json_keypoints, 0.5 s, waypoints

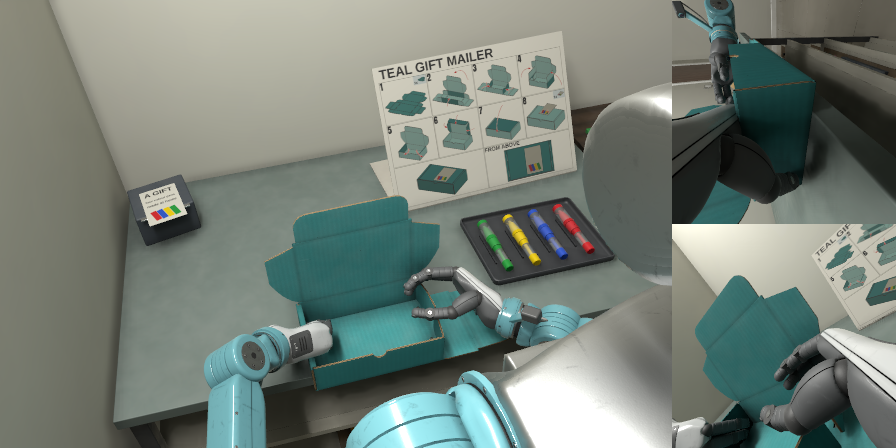R 460 82 928, 11 99 -9, 98 -10 16, 32, tips 15 24 124, 21 70 125, 4 70 125. L 497 267 868, 75 -3 -66, 5 100 0, 4, tips 11 -37 123, 20 -56 123, 4 -56 126. Base. Camera -122 323 1666, 73 -15 -67, -27 -96 -7
{"right": {"points": [446.1, -37.2, 938.6, 434.3, 84.1, 924.2, 485.1, 79.0, 932.5], "thumb": [15.0, 23.7, 124.4], "index": [21.3, 70.4, 125.0], "middle": [4.3, 70.5, 125.0]}, "left": {"points": [407.3, 270.6, 947.5, 497.6, 278.9, 868.0, 496.5, 254.6, 867.9], "thumb": [11.4, -36.5, 123.1], "index": [20.2, -56.1, 122.9], "middle": [4.4, -55.6, 125.5]}, "base": [0.0, 0.0, 0.000]}

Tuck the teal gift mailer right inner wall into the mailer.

{"right": {"points": [438.6, -57.7, 991.6, 417.2, 51.8, 936.0, 483.1, 51.6, 951.3], "thumb": [15.2, 16.0, 124.4], "index": [21.3, 77.8, 125.0], "middle": [4.3, 77.3, 124.9]}, "left": {"points": [424.8, 270.1, 951.9, 498.1, 277.2, 856.6, 497.2, 257.2, 856.5], "thumb": [16.4, -51.5, 118.2], "index": [20.2, -52.3, 121.4], "middle": [4.5, -47.4, 122.4]}, "base": [0.0, -0.1, 0.000]}
